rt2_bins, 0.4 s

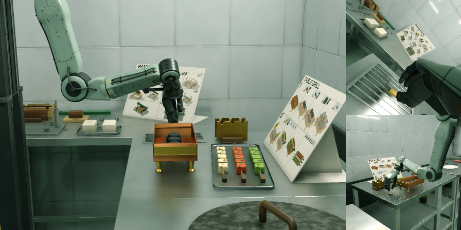R 522 85 71, 17 6 -98, 2 100 7, 24, tips 20 35 148, 31 79 150, 8 79 150, -14 49 79. Base. Camera 422 -1759 529, 5 97 -23, 100 -6 -1

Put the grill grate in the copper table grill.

0 128 130 124 128 129 129 194 128 128 128 128 128 128 128 128 128 128 128 128 128 128 128
